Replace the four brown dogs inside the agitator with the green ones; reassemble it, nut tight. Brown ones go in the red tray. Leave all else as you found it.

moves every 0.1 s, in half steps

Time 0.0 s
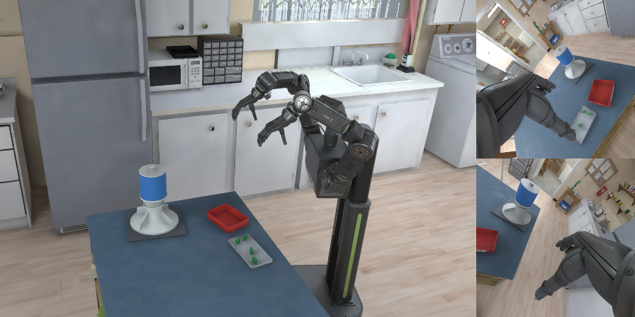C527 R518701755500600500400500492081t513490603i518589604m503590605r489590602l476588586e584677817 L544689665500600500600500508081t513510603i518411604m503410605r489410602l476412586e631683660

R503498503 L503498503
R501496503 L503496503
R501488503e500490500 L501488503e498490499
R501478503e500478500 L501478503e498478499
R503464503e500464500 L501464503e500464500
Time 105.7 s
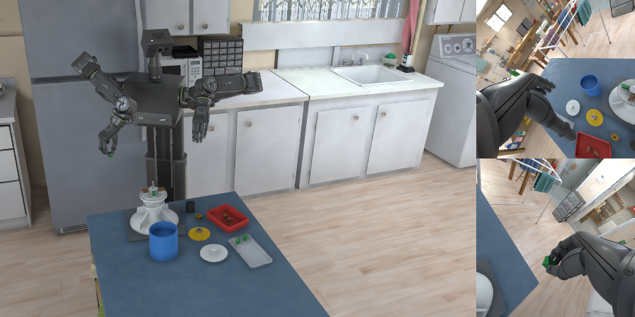C527 R382712676500600500427500431007t513529605i520549605m505549605r491536547l482535543e345642741 L470690679500600500511500599081t513510603i518411604m503410605r489410602l476412586e523659758

hold
hold
R497504503 L497502503
R499516504e503520499 L499516504e499516497
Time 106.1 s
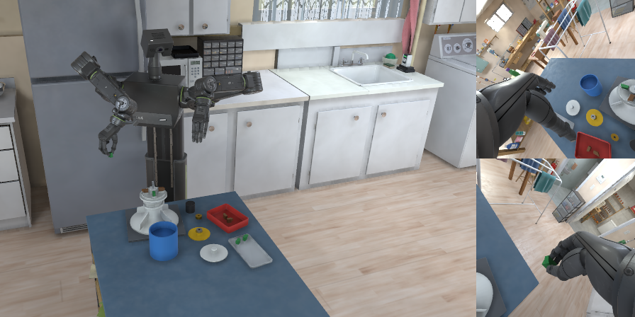C527 R381713676500600500427500431007t513529604i520549605m506549605r491536547l482535543e345642741 L470690679500600500511500599081t513510603i518411604m503410605r489410602l476412586e523659758

R499534504e503538499 L499534504e499536497
R499554504e501556496 L499554504e499554497
R497566501e502566494 L497566501e501562496
R497568501e502566494 L497566501e501562498
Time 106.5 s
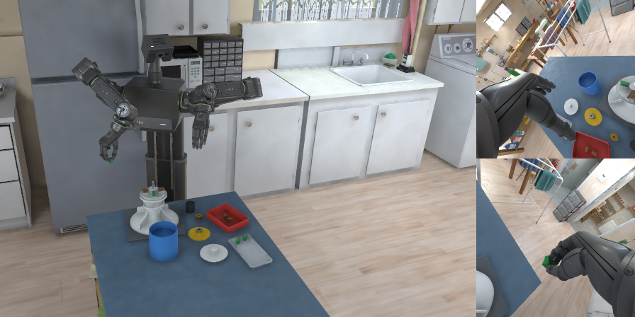C527 R382721676500600500427500431007t513529604i520549605m506549605r491536547l482535543e345649741 L470699679500600500511500599081t513510603i518411604m503410605r489410602l476412586e523665758

R497566501e501564496 L497564501e499562497
R497560503e501562498 L497558503e499560497
R499548504e500558500 L499548504e496556499
R499530504e499544502 L499532504e496540499
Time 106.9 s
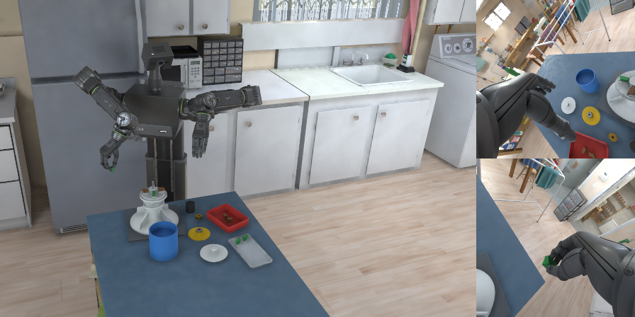C527 R382730676500600500427500431007t513529604i520549605m506549605r491536547l482535543e345658741 L470708679500600500511500599081t513510603i518411604m503410605r489410602l476412586e523675757

hold
L497504503
R497502503
hold
hold
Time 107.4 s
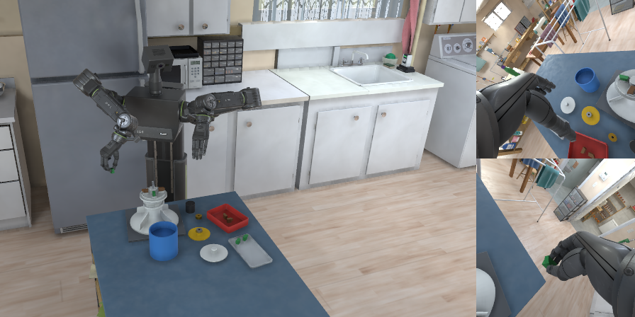C527 R382731676500600500427500431007t513529604i520549605m506549605r491536547l482535543e345661741 L470709679500600500511500599081t513510603i518411604m503410605r489410602l476412586e523677758

hold
R503502503500490500500
R511504506502476501500
R522510509501454503500
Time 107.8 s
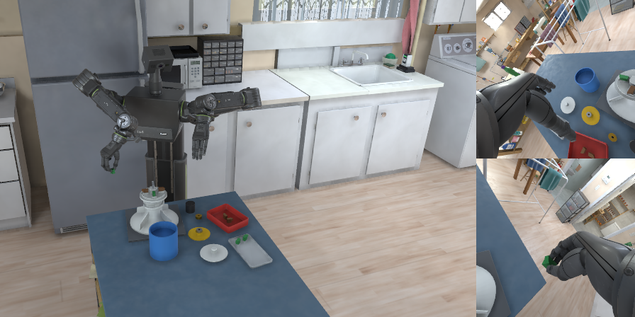C527 R382732677500600501432500427007t513529604i520549605m506549605r491536547l482535543e345661741 L470709679500600500511500599081t513510603i518411604m503410605r489410602l476412586e523677758

R533514515503434505500
R543518516503416505500e458520495
R547520517503406505500e452528491
R549522518502402507500
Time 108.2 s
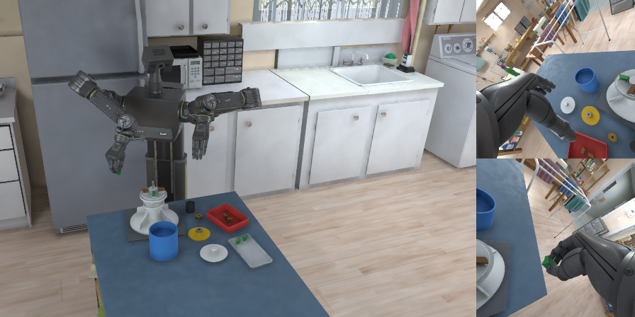C527 R389734678496600501468500405007t513529604i520549605m506549605r491536547l482535543e340663741 L470709679500600500511500599081t513510603i518411604m503410605r489410602l476412586e523677758

R549522518502400507500
R551522518500400506500
R551522518498398506500e467530492
R552522521498398506500
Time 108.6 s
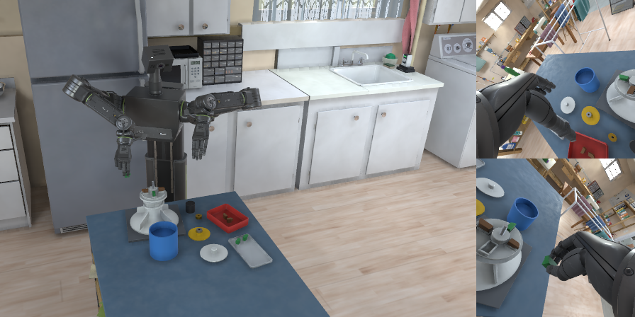C527 R397738681492600499520500402007t513529604i520549605m506549605r491536547l482535543e333667740 L470709679500600500511500599081t513510603i518411604m503410605r489410602l476412586e523677758

R550522520496398505500
R550522520496398505500
R551522518494400504500e481548479
R551524518494400504500e487556475
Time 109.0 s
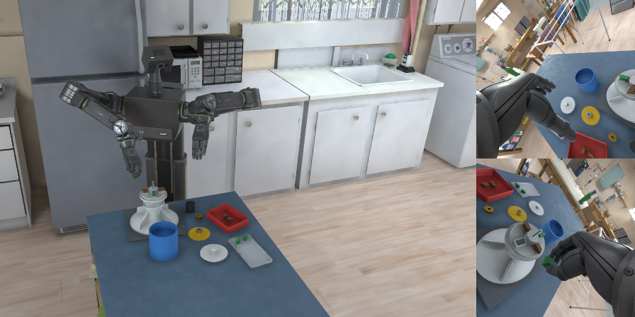C527 R405742683490599492567501425007t513529604i520549605m506549605r491536547l482535543e330673738 L470709679500600500511500599081t513510603i518411604m503410605r489410602l476412586e523677758

R549522518492400504500t501516494i499492497e490564472
R549522518493398502500e491580468
R549522518491398501500
R549524518492398499500
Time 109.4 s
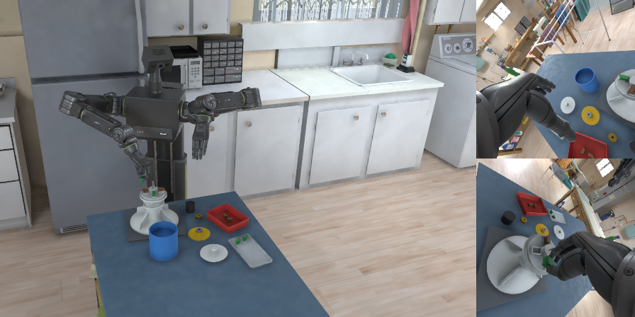C527 R412745685494599485595501469007t512529604i521548605m506549605r491536547l482535543e329683733 L470709679500600500511500599081t513510603i518411604m503410605r489410602l476412586e523677758

R546524519492400499500
R543524518492406498500
R537522516492418498500
R527526513495440496500e531554483
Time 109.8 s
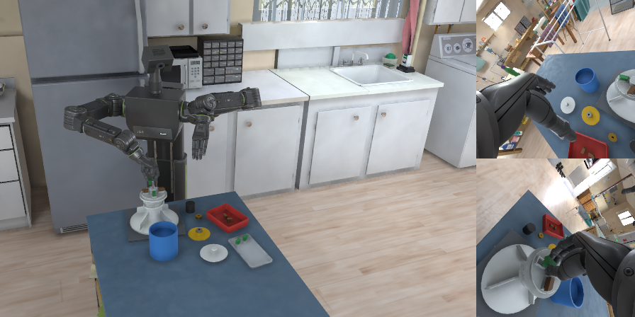C527 R419749687503598481599501516007t512529604i521548605m506549605r491536547l482535543e332698728 L470709679500600500511500599081t513510603i518411604m503410605r489410602l476412586e523677758

R516526509e523538488
R506522506e513522494
R501512504498494499500
hold
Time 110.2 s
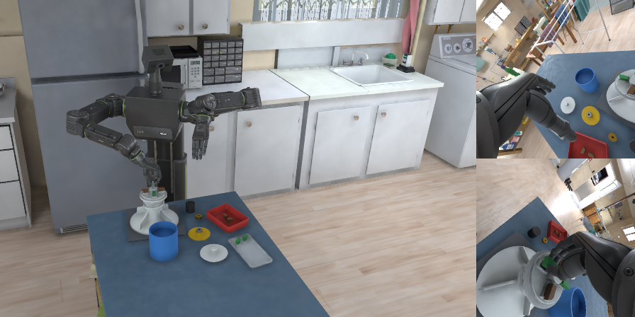C527 R421752688506598480596500526007t512529604i521548605m506549605r491536547l482535543e334702727 L470709679500600500511500599081t513510603i518411604m503410605r489410602l476412586e523677758

Rt503516494m499492496
hold
hold
R498498499501502498500
